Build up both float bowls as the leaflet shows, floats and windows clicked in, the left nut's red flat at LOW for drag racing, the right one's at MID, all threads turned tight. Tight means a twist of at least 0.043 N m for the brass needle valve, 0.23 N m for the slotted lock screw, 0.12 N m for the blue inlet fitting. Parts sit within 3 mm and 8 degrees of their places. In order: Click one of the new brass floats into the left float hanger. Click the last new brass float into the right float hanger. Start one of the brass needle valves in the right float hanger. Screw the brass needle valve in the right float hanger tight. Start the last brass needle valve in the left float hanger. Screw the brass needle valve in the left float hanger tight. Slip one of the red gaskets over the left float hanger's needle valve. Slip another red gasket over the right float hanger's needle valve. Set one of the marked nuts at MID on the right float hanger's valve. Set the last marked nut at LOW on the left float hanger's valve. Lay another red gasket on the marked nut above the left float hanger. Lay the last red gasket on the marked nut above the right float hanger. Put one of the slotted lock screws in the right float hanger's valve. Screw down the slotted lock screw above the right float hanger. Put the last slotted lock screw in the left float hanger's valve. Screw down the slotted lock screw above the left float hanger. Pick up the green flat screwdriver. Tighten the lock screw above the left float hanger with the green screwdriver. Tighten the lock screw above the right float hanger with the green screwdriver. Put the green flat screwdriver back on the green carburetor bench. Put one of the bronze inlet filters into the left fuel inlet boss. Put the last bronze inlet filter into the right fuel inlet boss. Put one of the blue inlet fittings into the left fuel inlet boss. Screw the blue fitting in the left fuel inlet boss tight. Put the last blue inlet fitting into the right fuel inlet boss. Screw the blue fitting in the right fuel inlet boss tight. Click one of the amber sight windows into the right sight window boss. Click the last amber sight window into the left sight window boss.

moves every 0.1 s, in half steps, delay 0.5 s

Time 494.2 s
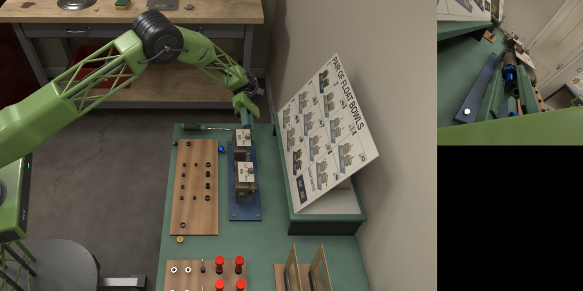C548 R528718461500500400431427500022e456639480

R498498500500500420500
R498498500498502420500
R498498500500502420500
R498498500500500420500
R498498502498500420500
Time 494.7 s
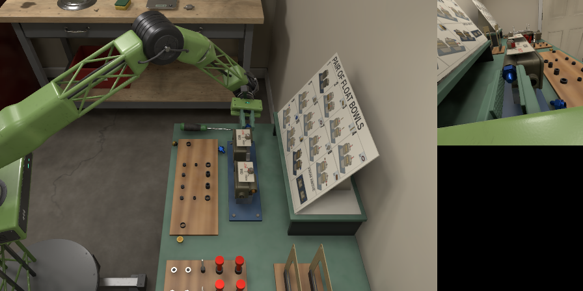C548 R528718461500500400400496500022e456639480

R496498502500502420500
R496500502500500420500
R496500500500500420500
R496500500500502420500
R496500502500502422500
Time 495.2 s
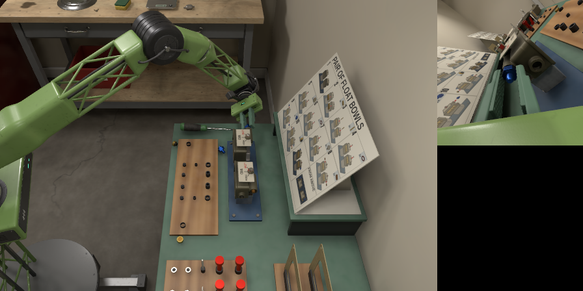C548 R528718461500500400426567500022e456639480

R496500502500502422500
R496500502500502420500
R496500502500502420500
R496502502500500420500
R496502502500500420500
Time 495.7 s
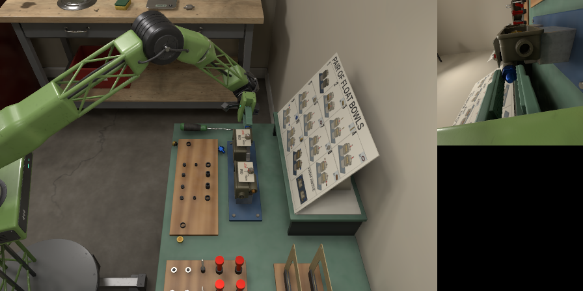C548 R528718461500500400494600500022e456639480

R496502502500502420500
R496502502500502420500
R498502502500500422500
R498502502500500422500
R498502502500500420500
